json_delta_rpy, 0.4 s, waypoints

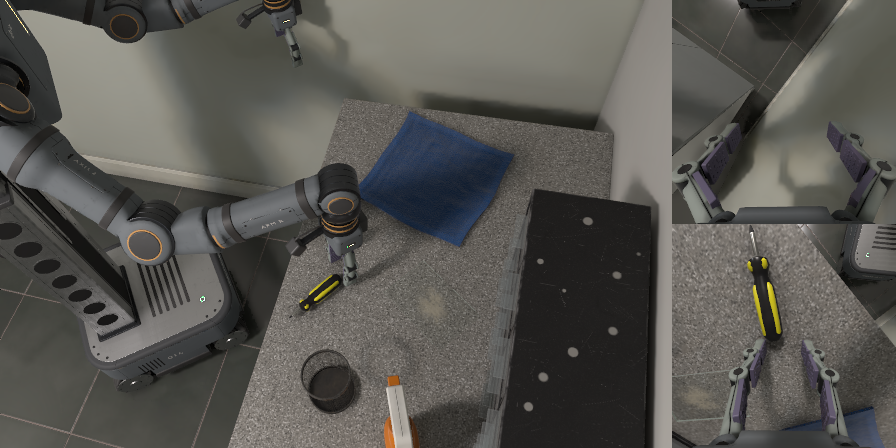R 500 -524 895, -11 -6 -99, -8 99 -5, 48. L 623 75 873, 0 0 -100, 0 100 0, 106. Camera 384 -1047 1949, 12 50 -86, 91 -40 -11

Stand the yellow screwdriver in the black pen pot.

{"right": {"position": {"x": -27.0, "y": -12.8, "z": 2.8}, "rotation": {"roll": -2.0, "pitch": 1.2, "yaw": 10.6}}, "left": {"position": {"x": 0.2, "y": -0.1, "z": 0.1}, "rotation": {"roll": 0.0, "pitch": -0.1, "yaw": 0.0}}}
